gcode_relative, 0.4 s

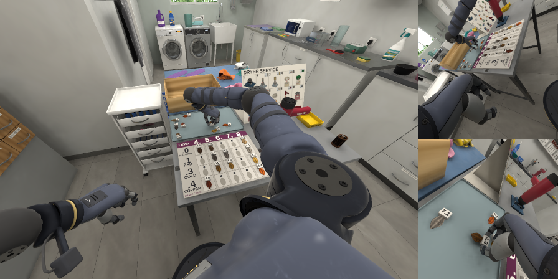R 560 -500 31, 0 0 -100, -54 -84 0, 11, tips 15 27 125, 15 64 126, 6 44 75, -10 40 66, -21 39 60. L 375 29 110, 2 -4 -100, -31 95 -5, 18, tips 15 -23 124, 15 -70 125, 6 -44 75, -10 -40 66, -22 -39 59. Base. Head -43 46. Camera 109 -55 552, 51 -47 -72, -68 -73 0

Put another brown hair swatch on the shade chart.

T1 G91 G1 X-15.4 Y18.9 Z27.9 A0.0 B-0.1 C15.2 S0.0
T1 M100 (thumb) 1.5 11.8 -2.8
T1 M100 (index) 1.1 -10.3 -3.9
T1 M100 (middle) 0.1 0.1 -4.3
T1 M100 (ring) 0.1 0.6 -4.0
T1 M100 (little) 0.5 0.1 -2.3
T2 G91 G1 X0.0 Y0.0 Z0.0 A0.0 B0.0 C0.0 S18.1
